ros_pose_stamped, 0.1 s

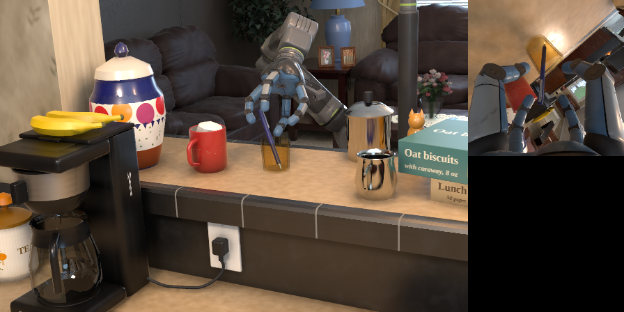R 431 455 103, 49 58 -65, 44 48 76, 74, tips 0 -45 147, 46 0 147, 0 45 147, -45 0 147. Camera 901 1871 456, -25 -93 -28, -96 28 -6
pose: {position: {x: 0.4308, y: 0.4555, z: 0.1028}, orientation: {x: 0.322, y: 0.849, z: 0.394, w: 0.141}}
gripper: {position: 0.0744}
thumb: {thumb_x: 0.0000, thumb_y: -0.0453, thumb_z: 0.1468}
index: {index_x: 0.0456, index_y: -0.0002, index_z: 0.1469}
middle: {middle_x: -0.0001, middle_y: 0.0450, middle_z: 0.1469}
ring: {ring_x: -0.0453, ring_y: 0.0002, ring_z: 0.1471}

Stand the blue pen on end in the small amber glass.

pose: {position: {x: 0.4244, y: 0.4477, z: 0.1175}, orientation: {x: 0.322, y: 0.849, z: 0.394, w: 0.141}}
gripper: {position: 0.0747}
thumb: {thumb_x: 0.0000, thumb_y: -0.0454, thumb_z: 0.1467}
index: {index_x: 0.0456, index_y: 0.0003, index_z: 0.1471}
middle: {middle_x: 0.0000, middle_y: 0.0454, middle_z: 0.1469}
ring: {ring_x: -0.0457, ring_y: 0.0003, ring_z: 0.1472}
